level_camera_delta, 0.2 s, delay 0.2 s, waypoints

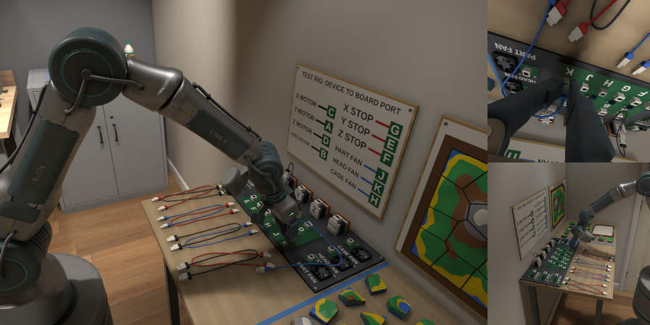R 142 573 662, 33 92 19, -49 -1 87, 10. Base. Camera 628, 2 49 87, 100 -5 0

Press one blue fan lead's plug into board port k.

R501508499501500499490 B500501500
